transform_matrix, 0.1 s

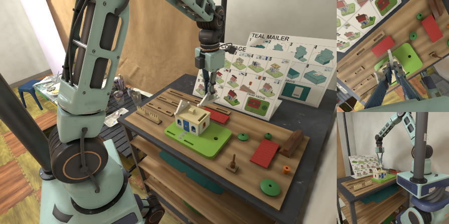R 502 158 183, 1 0 -100, -1 -100 0, 8. Base. Camera 113 -353 598, 30 74 -61, 89 -45 -11
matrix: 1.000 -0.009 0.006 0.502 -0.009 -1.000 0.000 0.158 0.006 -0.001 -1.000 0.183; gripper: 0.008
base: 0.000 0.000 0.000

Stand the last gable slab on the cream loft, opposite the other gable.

matrix: 0.990 0.139 -0.002 0.482 0.139 -0.990 -0.003 0.150 -0.002 0.003 -1.000 0.184; gripper: 0.000
